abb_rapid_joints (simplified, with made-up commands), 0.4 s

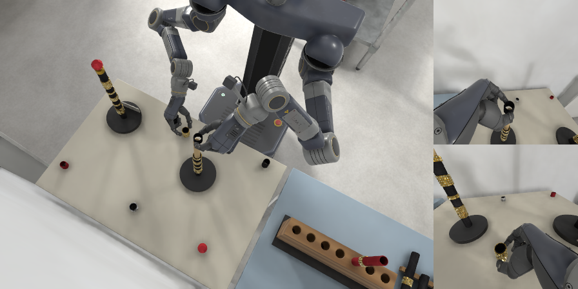R joints 90 48 -115 131 19 -55 86, 413 -124 31, 22 61 -77, 94 -34 -1, 20, tips 15 22 124, 15 71 125, 6 44 73, -10 40 65, -21 39 59. L joints 23 93 -41 91 64 -94 80, 533 21 375, 11 -63 -77, -99 -17 0, 10, tips 15 -30 124, 15 -65 125, 7 -45 62, -10 -43 56, -22 -42 51. Torso joints 420. Base. Camera 819 193 1202, -33 -14 -93, -49 87 4
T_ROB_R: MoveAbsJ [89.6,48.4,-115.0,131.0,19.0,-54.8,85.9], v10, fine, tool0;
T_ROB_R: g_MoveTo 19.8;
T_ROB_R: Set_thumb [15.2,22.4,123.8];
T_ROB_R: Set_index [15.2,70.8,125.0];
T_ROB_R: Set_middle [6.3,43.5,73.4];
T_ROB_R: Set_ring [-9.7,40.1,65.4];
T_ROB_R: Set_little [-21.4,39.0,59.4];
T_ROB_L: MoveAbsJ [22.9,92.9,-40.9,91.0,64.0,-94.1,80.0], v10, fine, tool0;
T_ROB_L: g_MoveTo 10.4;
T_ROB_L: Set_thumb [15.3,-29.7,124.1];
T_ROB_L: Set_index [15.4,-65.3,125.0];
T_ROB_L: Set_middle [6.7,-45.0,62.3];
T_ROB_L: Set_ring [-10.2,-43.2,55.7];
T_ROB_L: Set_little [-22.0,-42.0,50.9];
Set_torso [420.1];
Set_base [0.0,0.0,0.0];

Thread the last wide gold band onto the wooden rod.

T_ROB_R: MoveAbsJ [89.2,47.6,-115.2,130.4,18.1,-54.7,86.0], v10, fine, tool0;
T_ROB_R: g_MoveTo 12.2;
T_ROB_R: Set_thumb [15.3,27.3,124.3];
T_ROB_R: Set_index [15.3,63.9,125.5];
T_ROB_R: Set_middle [6.5,43.7,73.6];
T_ROB_R: Set_ring [-9.9,40.6,65.0];
T_ROB_R: Set_little [-20.8,39.3,59.6];
T_ROB_L: MoveAbsJ [22.3,92.0,-41.7,91.5,62.9,-93.4,80.6], v30, fine, tool0;
T_ROB_L: g_MoveTo 0.0;
T_ROB_L: Set_thumb [16.2,-40.4,121.2];
T_ROB_L: Set_index [17.0,-54.4,122.0];
T_ROB_L: Set_middle [6.8,-45.1,62.2];
T_ROB_L: Set_ring [-10.4,-42.7,55.9];
T_ROB_L: Set_little [-21.2,-41.2,50.8];
Set_base [-0.1,-0.1,0.0];
